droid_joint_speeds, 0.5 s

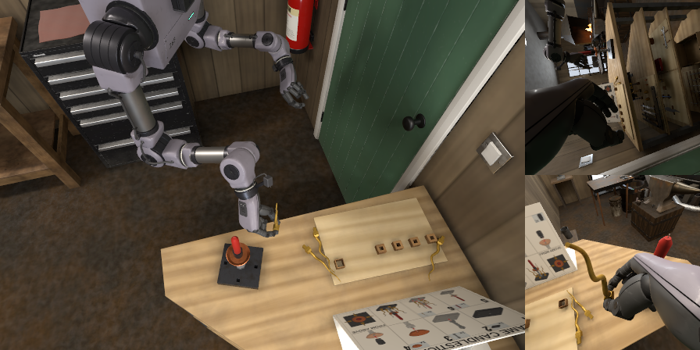R joints -4 4 115 -21 -84 113, 462 -362 205, 62 19 -76, -10 -94 -32, 3, tips 14 33 124, 21 58 125, 5 45 63, -12 43 56, -28 40 51. L joints -19 11 124 60 -58 -122, 417 173 170, 83 -14 -54, 16 99 -1, 33, tips 15 -23 124, 23 -70 125, 5 -70 125, -11 -40 66, -27 -38 59. Torso joints 644. Base. Camera 551 -721 1100, -17 49 -85, 95 30 -1

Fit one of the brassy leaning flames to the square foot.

[-0.50, -0.15, -0.05, -0.16, 0.43, 0.30, 1.00, 0.000, 0.000, 0.000, 0.000, 0.000, 0.000, 0.000, 0.000, 0.000, 0.000, 0.000, 0.000, 0.000, 0.000, 0.000, 0.00, 0.00, 0.00, 0.00, 0.00, 0.00, 0.66, 0.000, 0.000, 0.000, 0.000, 0.000, 0.000, 0.000, 0.000, 0.000, 0.000, 0.000, 0.000, 0.000, 0.000, 0.000, 0.000, 0.000, 0.000, 0.000]
